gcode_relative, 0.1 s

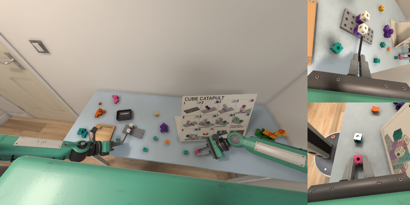R 352 -232 801, -14 69 -71, 98 20 -1, 19. L 343 230 832, 48 -60 -65, -15 -78 61, 4. Base. Head 6 50. Camera 130 8 1486, 64 7 -77, 11 -99 0

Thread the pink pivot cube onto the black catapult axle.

T1 G91 G1 X-0.1 Y0.0 Z6.0 A-0.2 B1.6 C-1.5 S0.0
T2 G91 G1 X0.0 Y0.0 Z0.0 A0.0 B0.0 C0.0 S0.3
